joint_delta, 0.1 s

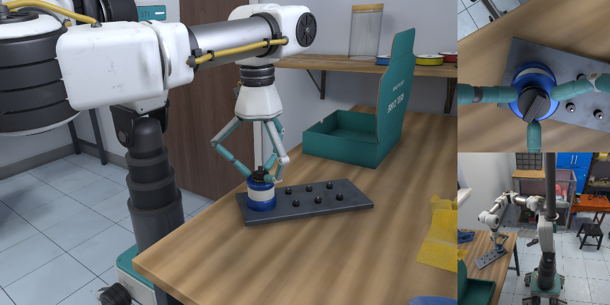R joints 88 38 -86 116 -97 92 -132, 419 -57 57, 0 1 -100, 86 51 0, 37, tips 0 -25 167, 22 13 167, -21 13 167. Torso joints 262. Camera 727 -548 379, -57 72 -39, 80 59 -6

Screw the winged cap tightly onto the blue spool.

R500500500500501500493499t500501499i500500500m500500500
